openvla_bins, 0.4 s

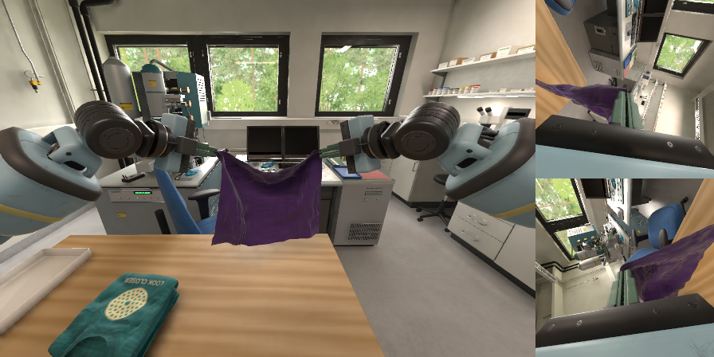R 145 -65 480, -50 4 87, 19 98 6, 2. L -144 -67 477, 50 4 87, 19 -98 -7, 2. Base. Head 0 22. Camera 551, 0 -93 -37

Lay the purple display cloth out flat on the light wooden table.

133 134 146 126 129 126 0 128 134 147 126 128 128 0 128 128 128 128 128
